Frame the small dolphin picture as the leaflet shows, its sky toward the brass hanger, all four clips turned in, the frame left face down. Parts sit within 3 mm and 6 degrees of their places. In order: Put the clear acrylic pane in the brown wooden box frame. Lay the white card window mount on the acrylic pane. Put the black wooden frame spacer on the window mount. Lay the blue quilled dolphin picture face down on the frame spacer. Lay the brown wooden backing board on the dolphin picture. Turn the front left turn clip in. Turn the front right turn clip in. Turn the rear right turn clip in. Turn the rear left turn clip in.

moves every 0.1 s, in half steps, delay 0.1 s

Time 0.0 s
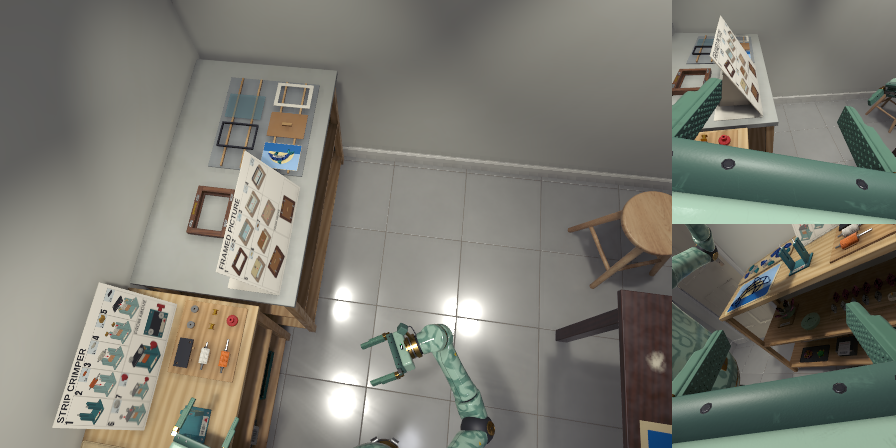C570 R498866267407518468477542588110e576882223 L401818240535519592592514462110e346848141

hold
R512498497496504495500
R529496495490510487500
R555494492479518479500 L501498498
R577494489470526470500
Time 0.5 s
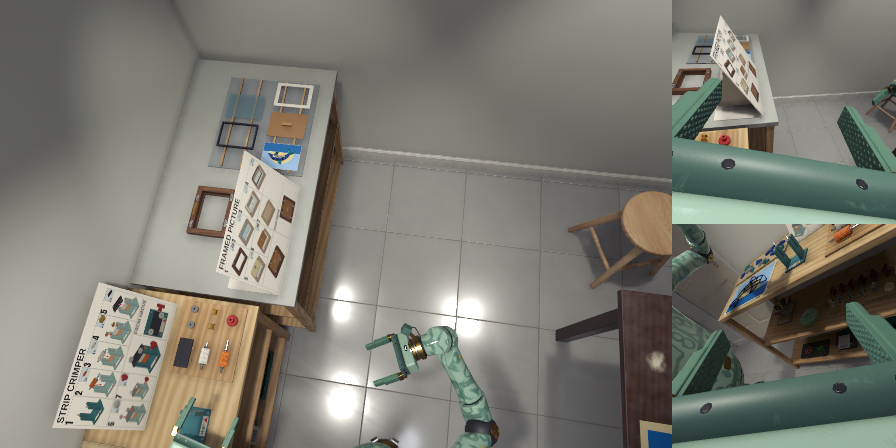C570 R504865266407524473488551585110e581880219 L401818240535519592591513462110e346848141

R594494486467532464500e558466448
R603494484462538461500e554466443
R609494483461544462500e548468441
R611494484462546463460e540470442
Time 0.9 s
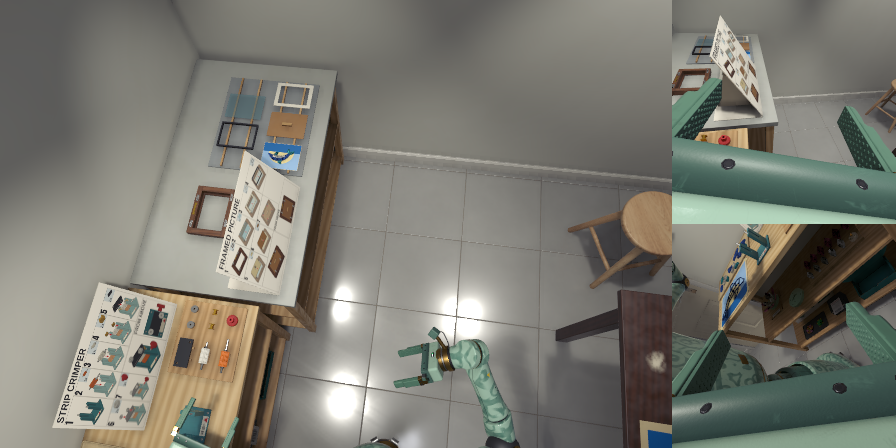C570 R526864263411544490527570566110e593873207 L401818240535519592591514462110e346848141

R612496486463548466460
R613498484463552469460
R613498484466556472460
R613498484468558473465
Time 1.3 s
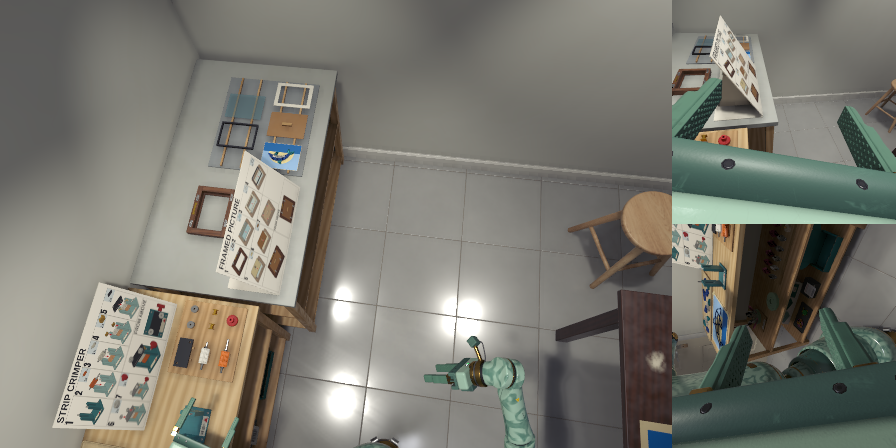C570 R550863259423563508562573529035e599867194 L401818240535519592591514462110e346848141

R615500485470560477500
R616500484473562479500
R619500483476564482500
R619502483479566484500e506484456
